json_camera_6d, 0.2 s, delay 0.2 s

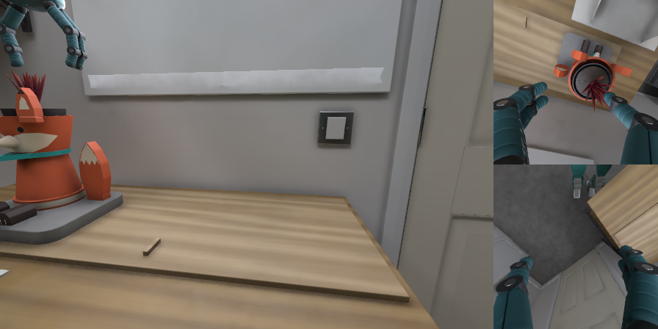R 316 -182 -15, 0 97 23, -69 -16 70, 126, tips 0 -75 146, 12 74 147, -12 74 147. L -387 -203 445, -1 97 22, -99 1 -10, 85, tips 0 51 145, 12 -50 146, -12 -50 146. Base. Head 46 13. Camera 226, 0 -97 -22
{"right": {"position": [0.316, -0.182, -0.015], "rotation": [-0.719, 0.158, -0.677, -0.695, -0.161, 0.701], "gripper": 0.126, "thumb": [0.000, -0.075, 0.146], "index": [0.012, 0.074, 0.147], "middle": [-0.012, 0.074, 0.147]}, "left": {"position": [-0.387, -0.203, 0.445], "rotation": [0.104, 0.222, -0.970, -0.995, 0.015, -0.103], "gripper": 0.085, "thumb": [0.000, 0.051, 0.145], "index": [0.012, -0.050, 0.146], "middle": [-0.012, -0.050, 0.146]}, "base": [0.000, 0.000, 0.000], "head": [0.800, 0.226]}

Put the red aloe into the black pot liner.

{"right": {"position": [0.317, -0.182, -0.015], "rotation": [-0.719, 0.158, -0.677, -0.695, -0.161, 0.701], "gripper": 0.126, "thumb": [0.000, -0.075, 0.146], "index": [0.012, 0.074, 0.147], "middle": [-0.012, 0.074, 0.147]}, "left": {"position": [-0.310, -0.197, 0.437], "rotation": [0.104, 0.220, -0.970, -0.995, 0.017, -0.103], "gripper": 0.085, "thumb": [0.000, 0.052, 0.145], "index": [0.012, -0.051, 0.146], "middle": [-0.012, -0.051, 0.146]}, "base": [0.000, 0.000, 0.000], "head": [0.798, 0.226]}
